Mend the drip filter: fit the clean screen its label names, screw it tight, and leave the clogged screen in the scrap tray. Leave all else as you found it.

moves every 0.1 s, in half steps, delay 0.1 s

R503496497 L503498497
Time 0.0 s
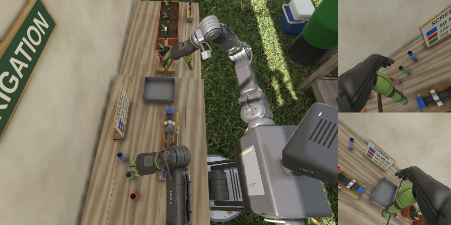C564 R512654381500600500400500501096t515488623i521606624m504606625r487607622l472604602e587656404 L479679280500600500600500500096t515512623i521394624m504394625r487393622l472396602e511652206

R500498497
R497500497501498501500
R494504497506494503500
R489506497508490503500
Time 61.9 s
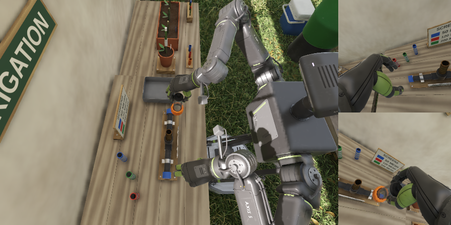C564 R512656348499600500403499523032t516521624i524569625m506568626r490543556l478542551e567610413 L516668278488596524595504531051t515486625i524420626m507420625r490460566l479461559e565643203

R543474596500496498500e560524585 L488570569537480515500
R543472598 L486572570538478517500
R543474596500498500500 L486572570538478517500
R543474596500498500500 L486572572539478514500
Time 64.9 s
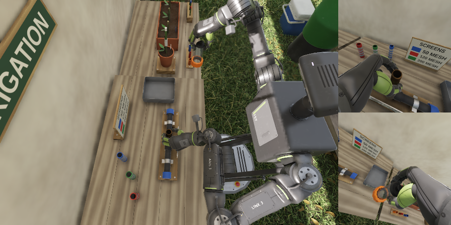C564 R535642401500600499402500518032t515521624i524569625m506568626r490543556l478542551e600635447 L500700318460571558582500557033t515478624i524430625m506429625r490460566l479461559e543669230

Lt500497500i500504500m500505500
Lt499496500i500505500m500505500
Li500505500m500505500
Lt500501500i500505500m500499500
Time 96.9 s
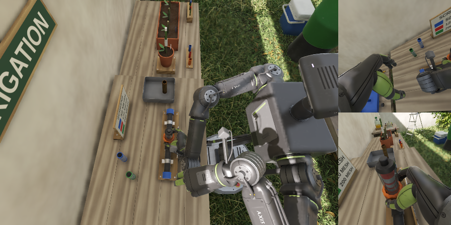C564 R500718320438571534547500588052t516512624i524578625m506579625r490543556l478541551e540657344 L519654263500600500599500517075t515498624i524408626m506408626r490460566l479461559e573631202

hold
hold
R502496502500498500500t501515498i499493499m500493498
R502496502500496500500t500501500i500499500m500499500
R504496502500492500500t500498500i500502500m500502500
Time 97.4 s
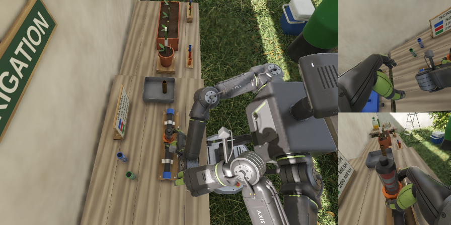C564 R500718320438571533547500588053t516512624i524579625m506580625r490543556l478541551e540657344 L519654263500600500599500517075t515498624i524408626m506408626r490460566l479461559e573631202

R504496504500486500500t500496500i500504500m500504500
R503498506500474500500t500492500i500509500m500509500r500499502l500499501e491494529
R503500508500458500500t499493500i500509500r500498504l500499503e483506552
R503500512498436498500t499496500i500506500r500497505e476516585
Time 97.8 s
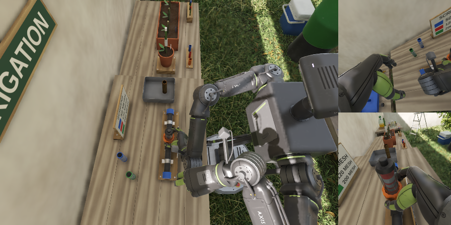C564 R500717320433571524533499594067t516505625i524586626m506587626r490542557l478541551e538656351 L520654263500600500599500517075t515498624i524408626m506408626r490460566l479461559e573631202

R501498514498416500500t499500500i500501500m500501500r500499506l501499506e478508606
R499498514498406502500l500500504e486480614
R497496512500404500500t500501500r500501503l500500503e498456611
R497496510500402500500r500500502l500500502e509456620
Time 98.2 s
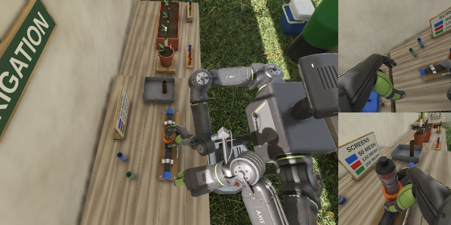C564 R500717320432570479470500596071t515504625i524589626m506590626r490541564l478540557e535652375 L519654264500600500599500517075t515498624i524408626m506408626r490460566l479461559e573631202

R497500508500404500500
R495498509500404498500r500499501
R495500507500404498500e547496644
R495500507498408498500r500500501l501499501e555532638
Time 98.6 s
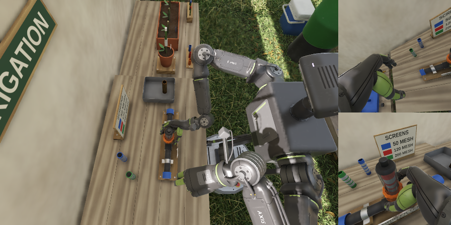C564 R500717320464571440415500552071t515504624i524589626m506589626r490540565l478540559e542647404 L519654263500600500599500517075t515498624i524408626m506408626r490460566l479461559e573631202

R493500507500414498500e550540606
R490498505500420500500e534516561
R490498501498426500500e509478509
R490498499496430500500
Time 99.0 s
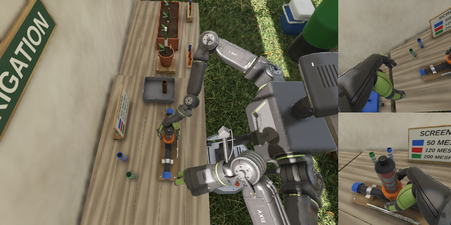C564 R500718320507572430400501491071t515504624i524589626m506589626r490540566l479539560e549650417 L520654264500600500599500517075t515498624i524408626m506408626r490460566l479461559e573631202

R488492495496432500500
R489492495498430500500e463446401
R493494495500428500500e463484405
R497496494500426500500
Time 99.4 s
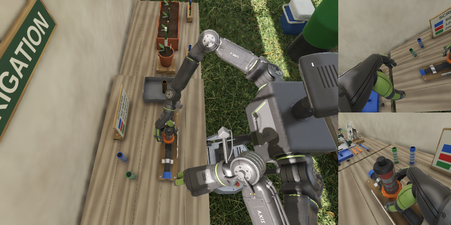C564 R499717320540571442418500443071t515504624i524589626m506589626r490540566l479539560e542640400 L519654263500600500599500517075t515498624i524408626m506408626r490460566l479461559e573631202

R499498494500424498500
R499496494500430498500
R501496494500440500500
R504496498498462500500
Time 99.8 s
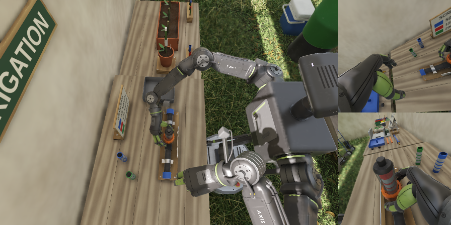C564 R499717320564571471458501409071t515504624i524589626m506589626r490540566l479539560e536651381 L519654263500600500599500517075t515498624i524408626m506408626r490460566l479461559e573631202

R504496500498484498500
hold
hold
Rt500502500i500499500m500498500
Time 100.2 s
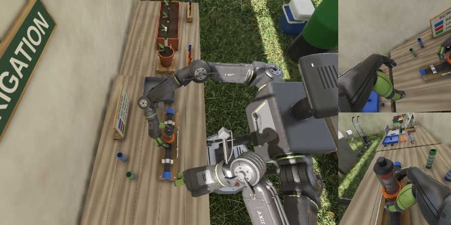C564 R499717320568570479470500405071t515504624i524589626m506589626r490540566l479539560e535655378 L520654263500600500599500517075t515498624i524408626m506408626r490460566l479461559e573631202

Rt500505500i500496500m500495500
hold
Rt500504500i500496500m500495500
Rt500504500i500496500m500495500
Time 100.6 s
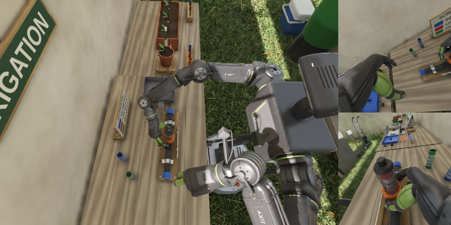C564 R499717320568570479470500405062t515508624i524586626m506585626r490540566l479539560e535655378 L519654263500600500599500517075t515498624i524408626m506408626r490460566l479461559e573631202

Rt500504500i500496500m500495500
Rt500504500i500495500m500495500
Rt500499500i500495500m500499500
Ri500495500
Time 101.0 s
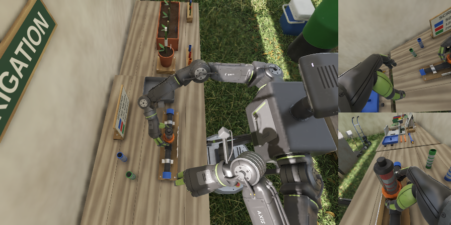C564 R499717320568570478470500405056t515509625i524579626m506581626r490540566l479539560e535655378 L519654263500600500599500517075t515498624i524408626m506408626r490460566l479461559e573631202

Rt500507500i500498500m500496499r500500499
Rt501518498i499494499m500491498r500500497l500500498
Rt502526496i499490498m500488497l501500497
Rt501526496i499489498m500488497r500500497
R502498504500514502500t501526495i499487498m500486496r500500497l501501497
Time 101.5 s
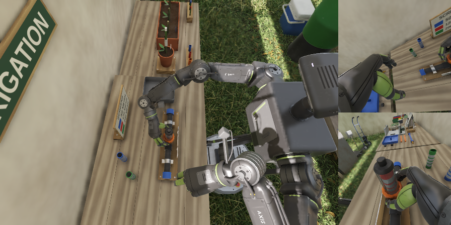C564 R499717320568570479470500405052t515512624i524579625m506580625r490540563l479539557e535655378 L520654263500600500599500517075t515498624i524408626m506408626r490460566l479461559e573631202

R503498506500532502500r500500497
R505498510500552500500m499486497r500500497l500500498
R505498512500568500500r500500497l500500498
R505496510500572502500e533442579
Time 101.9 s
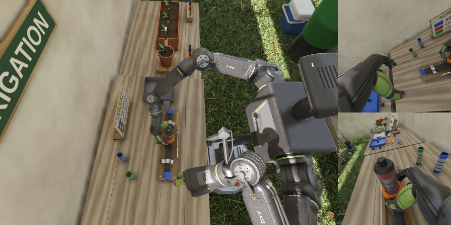C564 R499717320556571456438500421052t515513624i524579625m506580625r490540560l479539554e539643393 L520654263500600500599500517075t515498624i524408626m506408626r490460566l479461559e573631202

R507496509500572502500r500501497l500501498e532456569
R507498507500570500500e531490575
R509500505500568500500
R511502505500564500500t503526495r499501499l500501499
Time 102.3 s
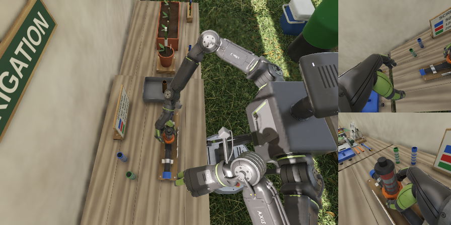C564 R500717320526570434407500463052t514512624i524578625m506579625r490541557l479540552e547642410 L520654263500600500599500517075t515498624i524408626m506408626r490460566l479461559e573631202

R512502503502560500500e534622583
R511500505502562500500e522610542 Le498500502
R510500503500570500500t502525496r500502499l500501499e502578502
R510500501500578502500e474532462
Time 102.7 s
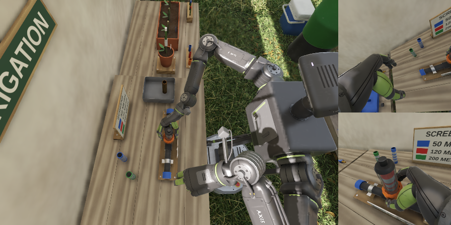C564 R500718320493571430400501510052t515513624i525579625m506580626r490542556l478542551e551663421 L519654263500600500599500517075t515498624i524408626m506408626r490460566l479461559e573631202

R510498499498582502500e448488418
R510498497498588502500e433464378
R508498495500594502500e436478353
R507498493500598502500e451496338
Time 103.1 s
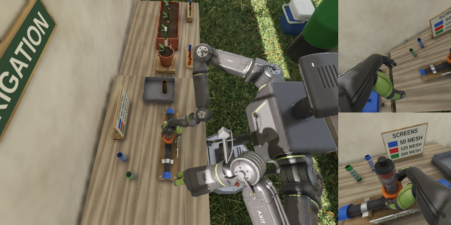C564 R500718320448571452433500574052t515512624i524578625m506579625r490543556l478542551e539660398 L520654263500600500599500517075t515498624i524408626m506408626r490460566l479461559e573631202

R507498493500598502500e469500340
R505496491502600502500e488504346 Le500500500
R505496491502598500500e503508361 Le500500500
R503496492500596500500e516488368 Le500500500
